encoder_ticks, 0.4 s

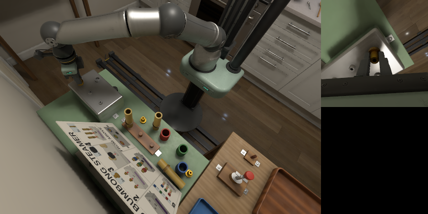R joints 4 55 -46 63 37 76 166, 630 -289 120, 0 0 -100, -53 -85 0, 18. Torso joints 510. Camera 759 230 713, -42 -26 -87, -68 73 11
2098,2678,1528,2763,2474,2909,3941,18,510

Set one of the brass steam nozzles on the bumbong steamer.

2098,2678,1528,2763,2473,2909,3940,33,510
